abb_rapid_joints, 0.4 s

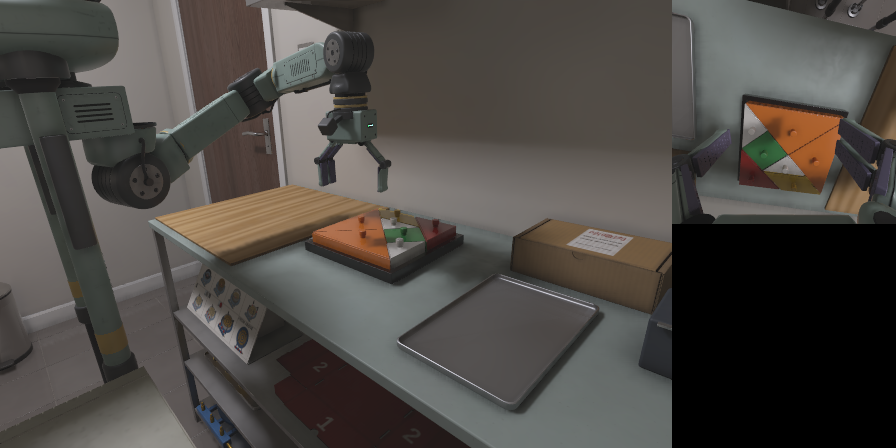R joints -14 113 75 105 64 97 73, 548 -308 179, 0 0 -100, -19 98 0, 120. Torso joints 619. Base. Camera 29 -857 369, 61 72 -33, 75 -66 -6
MoveAbsJ [-14.4,113.1,75.3,105.5,63.7,97.2,73.4], vmax, fine, tool0;
g_MoveTo 119.6;
Set_torso [618.6];
Set_base [0.0,0.0,0.0];

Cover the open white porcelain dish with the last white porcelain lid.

Stop;
